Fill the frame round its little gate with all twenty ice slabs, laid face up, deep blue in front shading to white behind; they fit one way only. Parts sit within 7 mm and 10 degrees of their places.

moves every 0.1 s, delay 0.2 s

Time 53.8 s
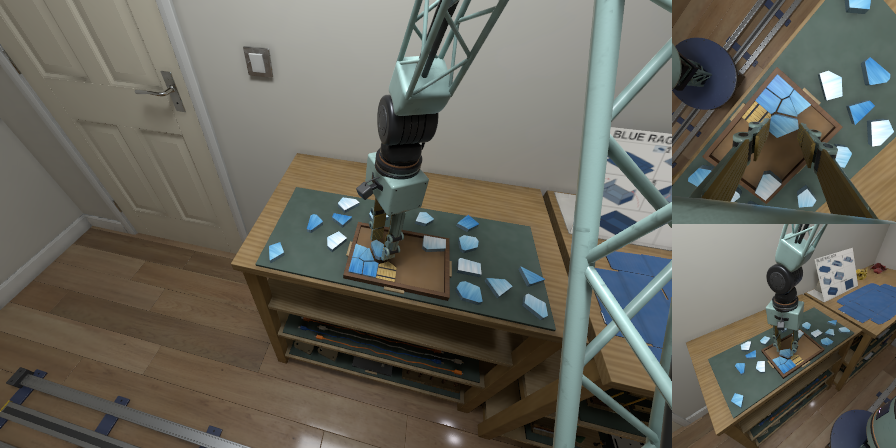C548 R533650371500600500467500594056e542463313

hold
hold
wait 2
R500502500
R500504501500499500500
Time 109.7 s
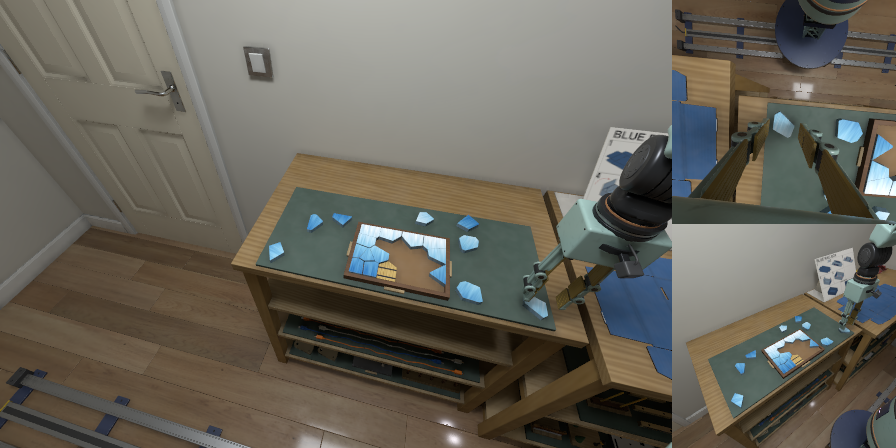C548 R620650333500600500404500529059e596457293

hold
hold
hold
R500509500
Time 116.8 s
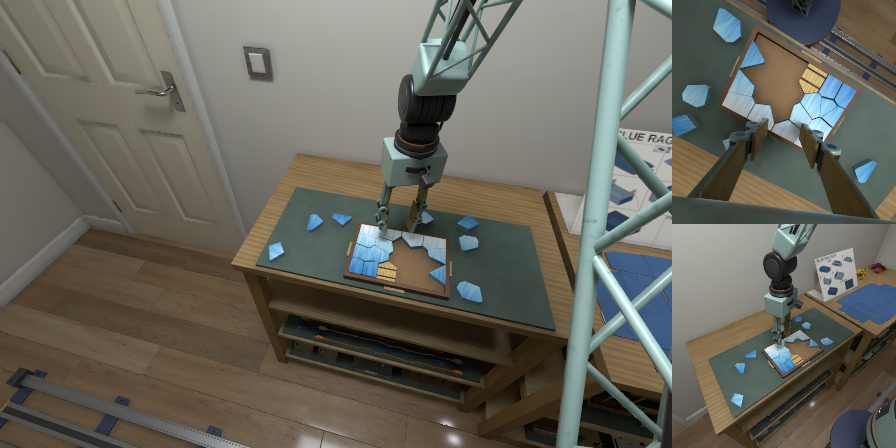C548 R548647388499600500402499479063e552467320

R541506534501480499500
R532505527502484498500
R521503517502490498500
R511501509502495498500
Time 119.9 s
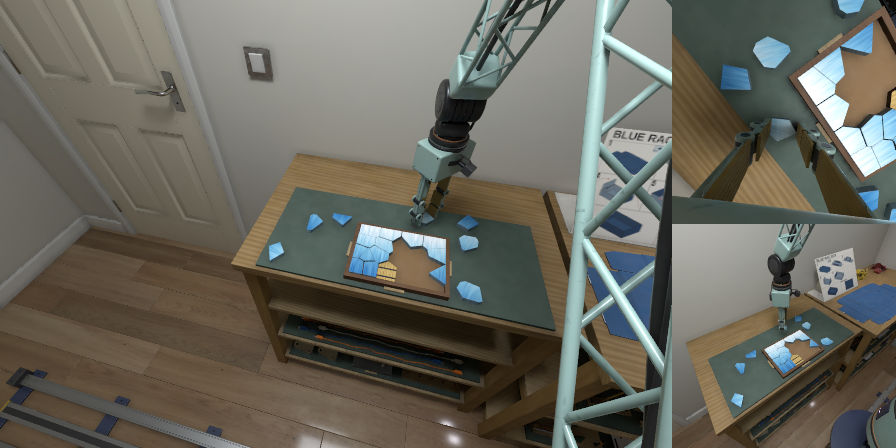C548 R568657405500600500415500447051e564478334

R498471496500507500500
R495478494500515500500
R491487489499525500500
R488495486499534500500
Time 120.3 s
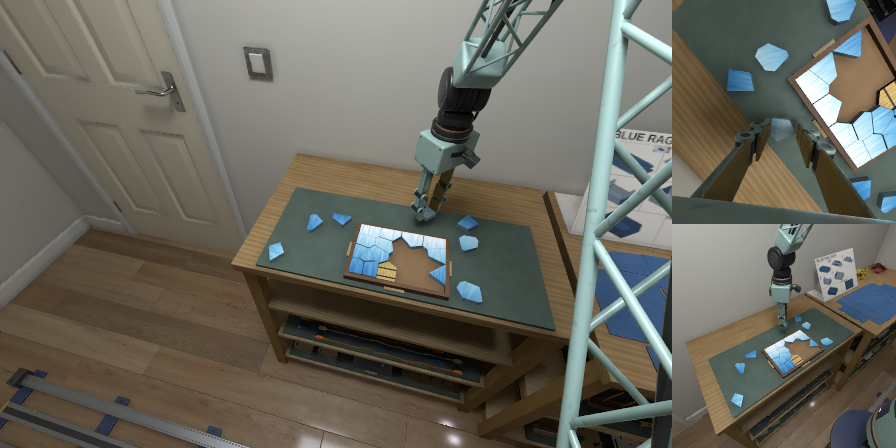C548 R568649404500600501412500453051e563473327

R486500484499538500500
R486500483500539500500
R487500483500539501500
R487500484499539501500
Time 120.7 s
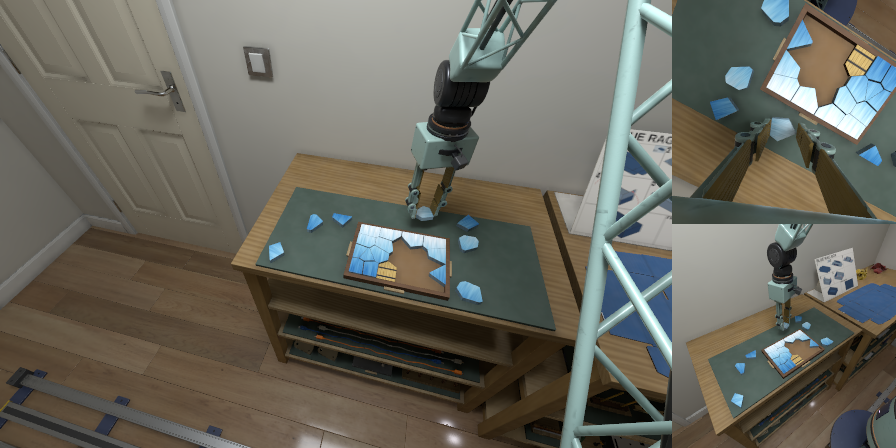C548 R562647397501600501400501508051e559469323

R487500483499539501500
R486502484499540500500
R486503483499540500500
R486504484500539501500
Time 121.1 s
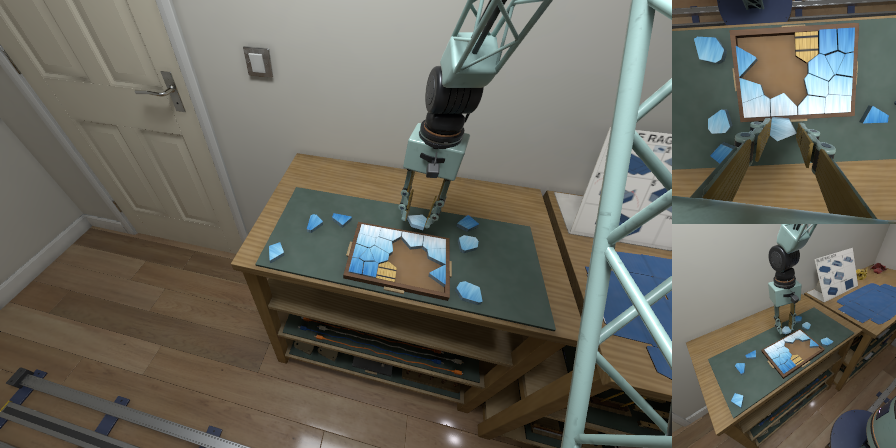C548 R557647391500600500417500555051e556467320

R487505483500539501500
R486504484500539501500
R486504484499538501500
R488502486499534501500
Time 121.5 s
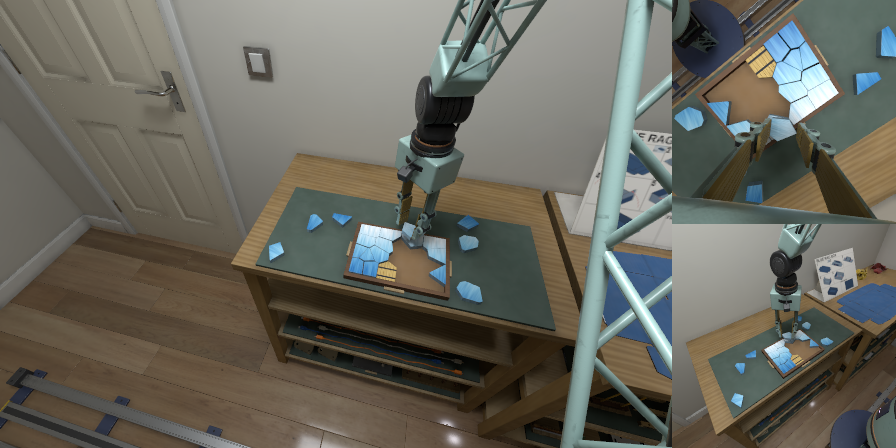C548 R551649384500600501461499592051e553466318

R492502489499525501500
R495501493499515500500
R498502497499507500500
R499503500
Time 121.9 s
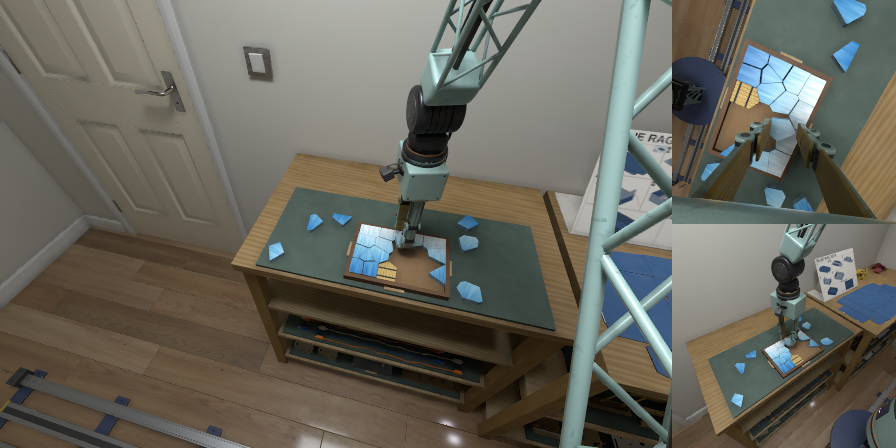C548 R547650379500600500504500600051e551465316

R500503501
R500501500
hold
hold
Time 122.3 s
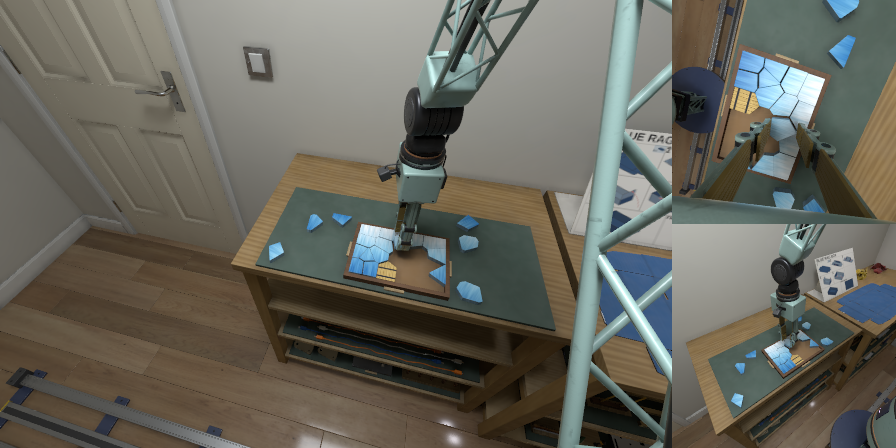C548 R547651379500600499507501600051e550465317

hold
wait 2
R500502500
R500504500
R500507500
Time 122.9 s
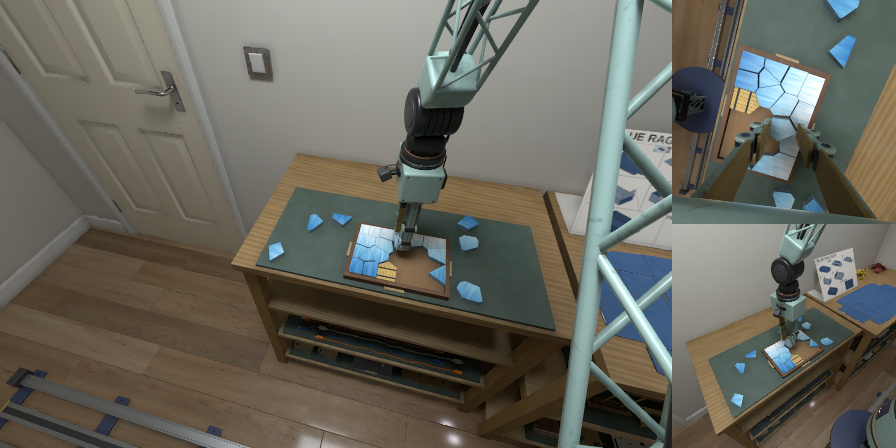C548 R547651379500600500507500600051e550465318

R500509500
R499508502
R499505503
hold
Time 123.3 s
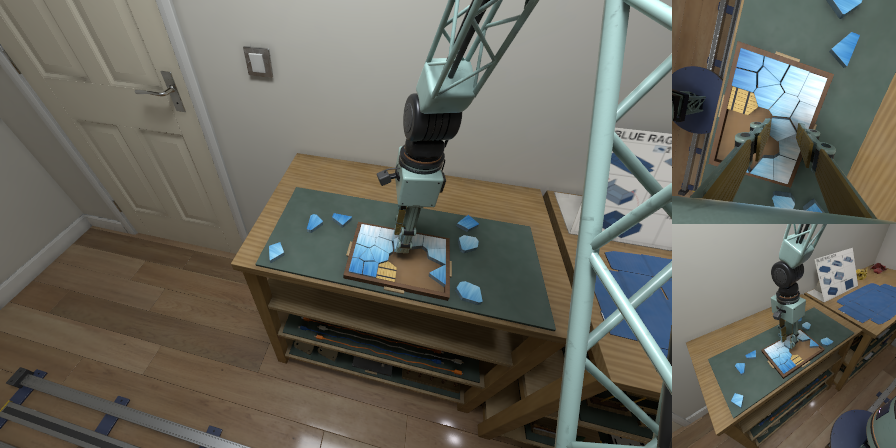C548 R546654379500600499507500600051e550467320

R500500500501500500500
hold
hold
R500500500500500500510
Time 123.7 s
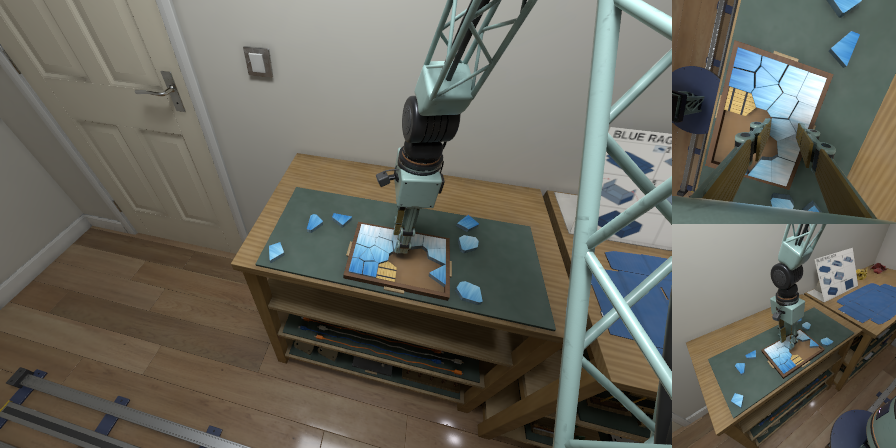C548 R546654379500600500507500600051e550467320

R500500500499500500505
hold
hold
R500499500
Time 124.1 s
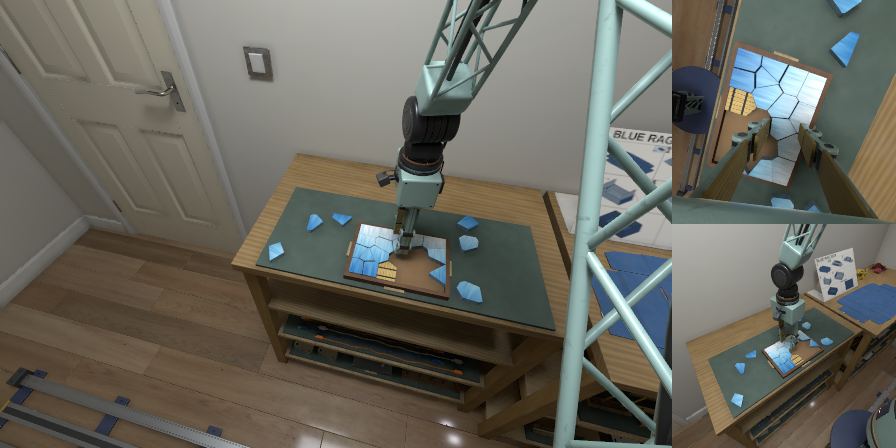C548 R546654379500600500507500600058e550467320

R500493500
R502485499500500500504
R508482492500503500500
R517484484500506500500
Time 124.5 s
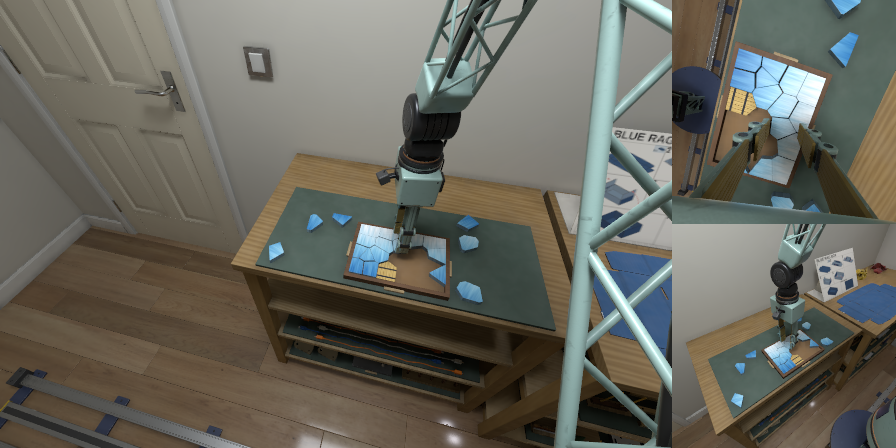C548 R547651379500600500507500600056e550466318

R531491470500511500500
R543496458500515500500
R551502450500518500500
R552504449499518500500
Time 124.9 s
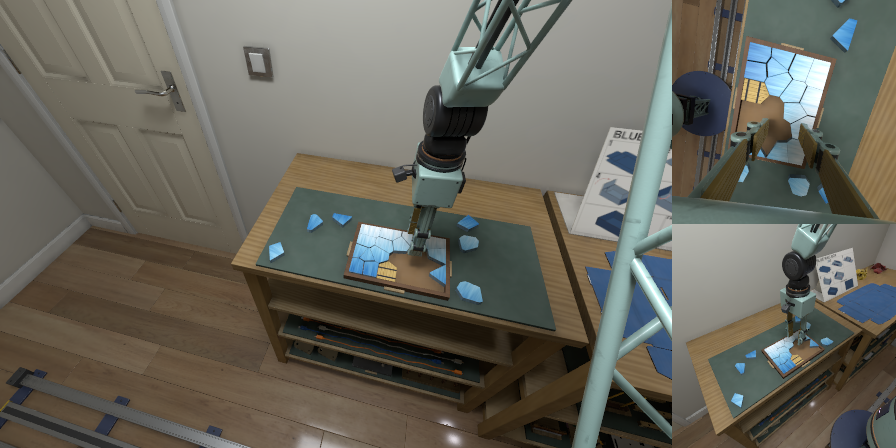C548 R558647368500600500522500598060e558460309

R548506453499517499500
R541506460498514498500
R528504471498510498500
R518502482498506498500
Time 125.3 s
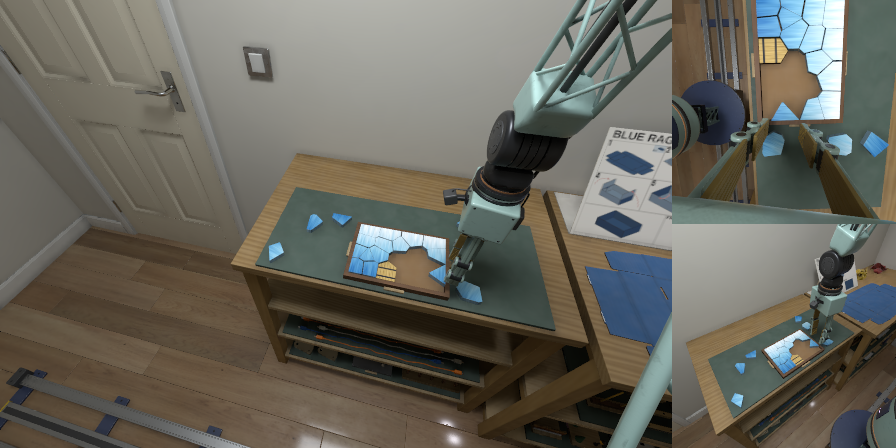C548 R580649347498600502546499589060e571456301

R508500491498503498500
hold
hold
hold
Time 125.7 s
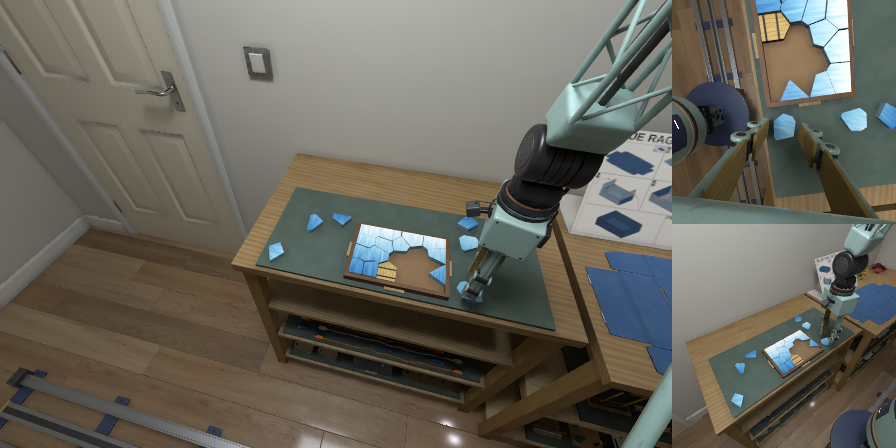C548 R583649343499600501550500587060e573456299

hold
hold
hold
R500510501
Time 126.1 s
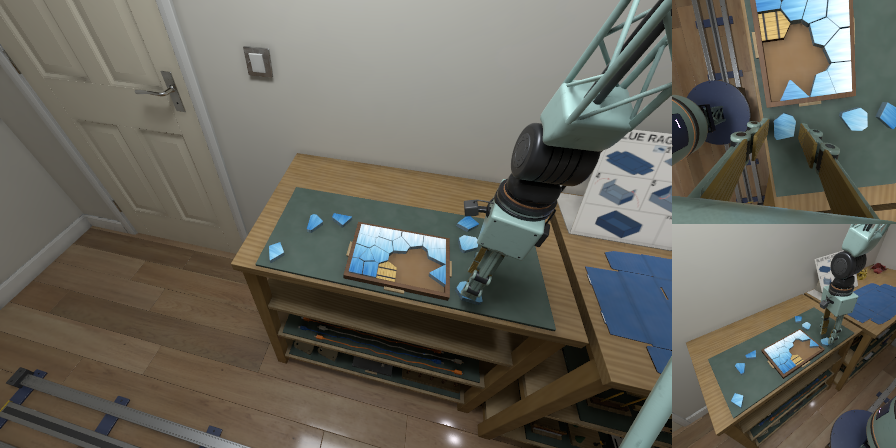C548 R583649343500600500550500587060e573456299

R500519501
R500521501
R500514499
R500507499
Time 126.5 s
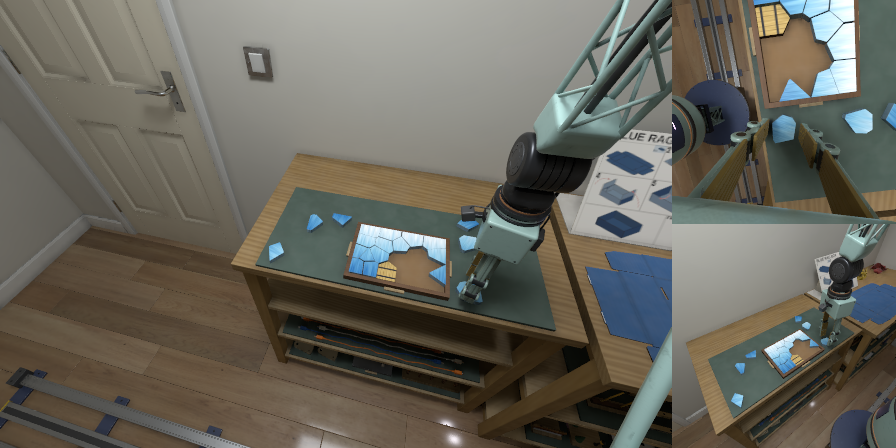C548 R583655344500600500550500587060e574459306

R500503500
hold
R500500500500499500482
hold
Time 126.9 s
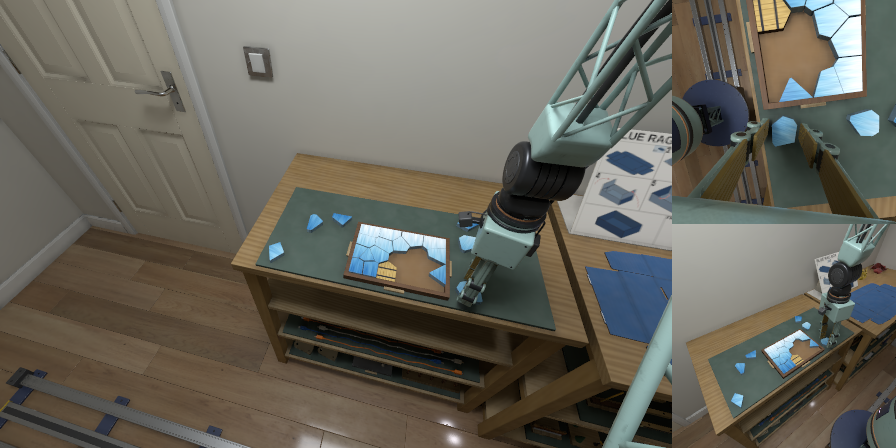C548 R583657344500600500550500587060e575460308

R500500500500500500500
hold
hold
hold
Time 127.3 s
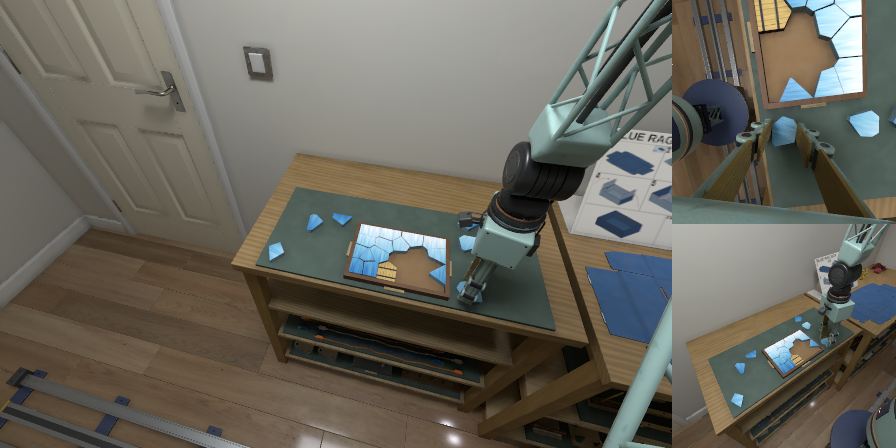C548 R583657344500600500549500587048e575461308

R500500500500500500493
R500500500500500500504
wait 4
R500488500
R499477501
R492472504500497500500
R482477511500494500500
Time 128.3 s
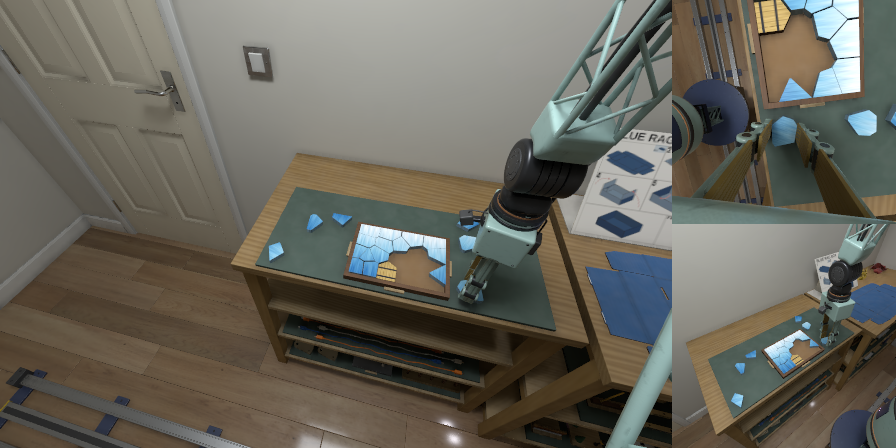C547 R583653344500600500549500587048e574458303

R466486520499489500500
R453495527499485500500
R446504532500482501500
R445506532500482502500
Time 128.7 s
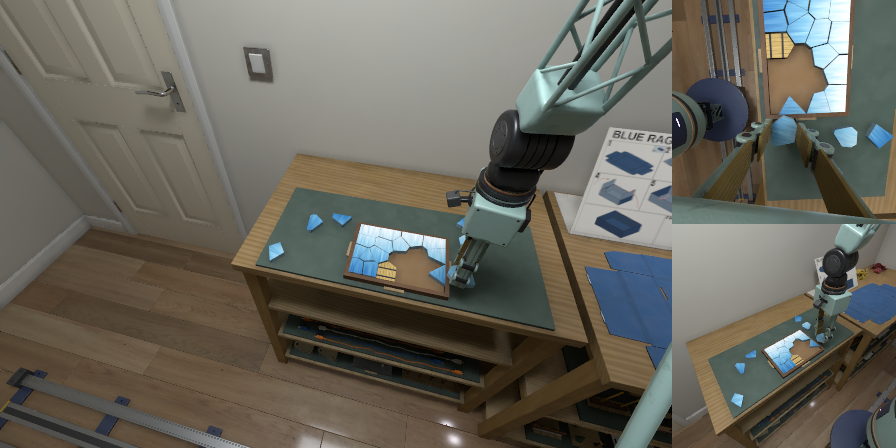C548 R570646351502600499536500593048e564455300

R448507529501483503500
R455508525501486503500
R468506518502490503500
R480504511501494503500
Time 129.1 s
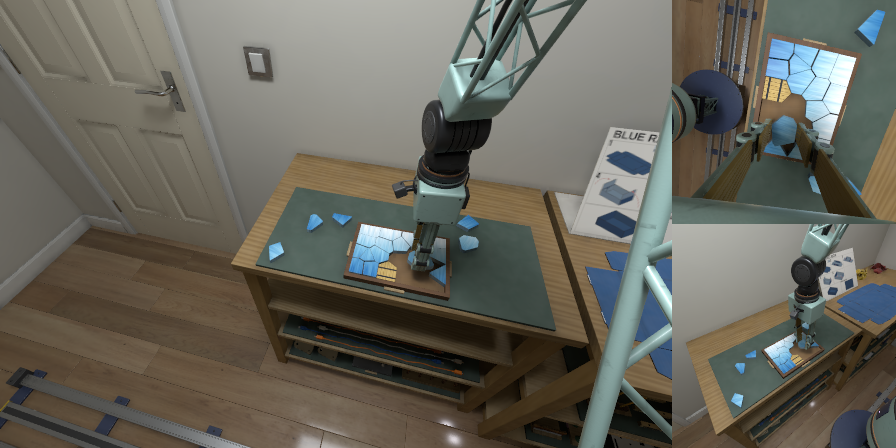C548 R549649363503600499513501599048e551460309

R491503505501497503500
R497503502
R500503500
hold
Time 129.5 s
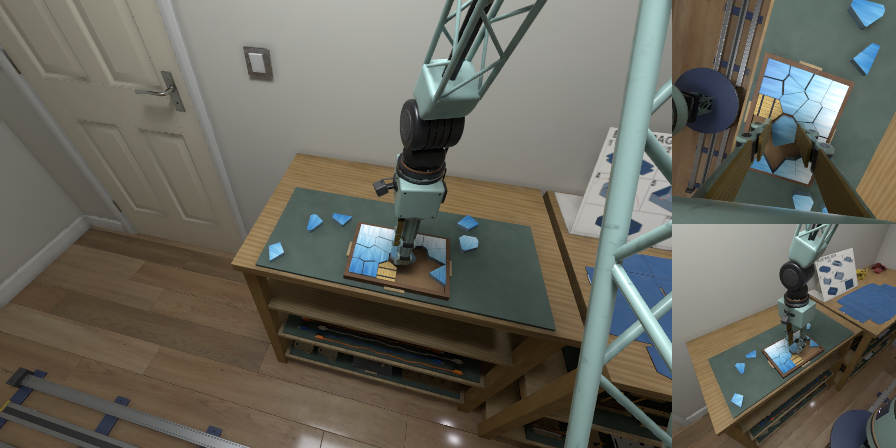C548 R544650366501600500507500600048e548461311

hold
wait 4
R500501500
R500503500
R500508500
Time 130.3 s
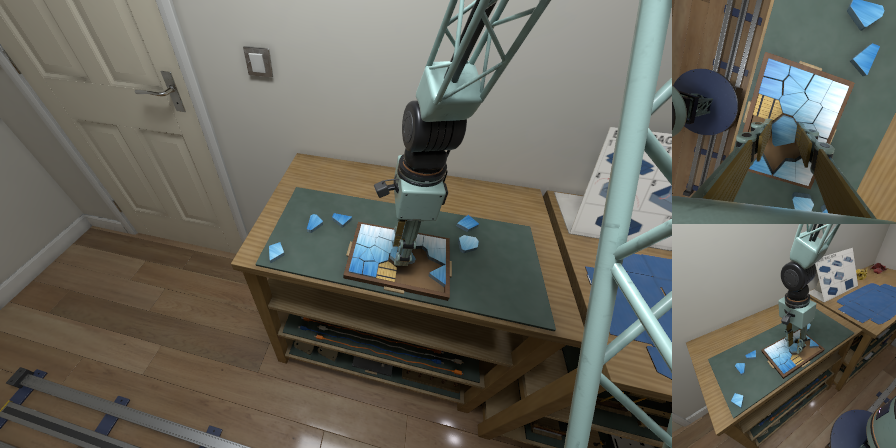C548 R544650366500600500507500600048e549462311

R500510500
R499509501
R498504501
R498501501
